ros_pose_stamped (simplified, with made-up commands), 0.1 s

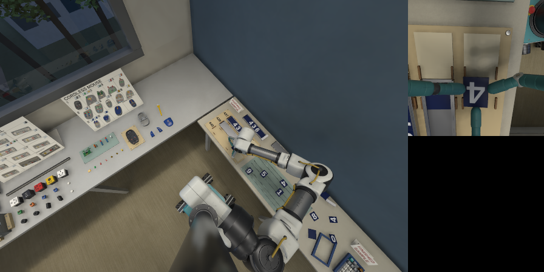R 411 115 10, -2 6 -100, -78 62 6, 35, tips 0 -24 167, 21 13 167, -20 12 167. Base. Camera 20 35 1144, 26 25 -93, 69 -72 0
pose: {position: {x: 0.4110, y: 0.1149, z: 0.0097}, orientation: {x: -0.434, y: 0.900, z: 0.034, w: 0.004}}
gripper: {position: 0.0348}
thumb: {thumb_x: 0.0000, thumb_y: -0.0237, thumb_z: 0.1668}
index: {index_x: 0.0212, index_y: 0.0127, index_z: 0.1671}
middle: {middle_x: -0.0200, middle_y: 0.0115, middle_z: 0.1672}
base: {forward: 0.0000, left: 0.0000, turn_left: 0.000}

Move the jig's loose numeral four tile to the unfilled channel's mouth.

pose: {position: {x: 0.4269, y: 0.0995, z: 0.0078}, orientation: {x: -0.220, y: 0.975, z: 0.011, w: 0.003}}
gripper: {position: 0.0199}
thumb: {thumb_x: 0.0000, thumb_y: -0.0203, thumb_z: 0.1656}
index: {index_x: 0.0168, index_y: 0.0088, index_z: 0.1651}
middle: {middle_x: -0.0169, middle_y: 0.0098, middle_z: 0.1652}
base: {forward: 0.0000, left: -0.0001, turn_left: 0.000}
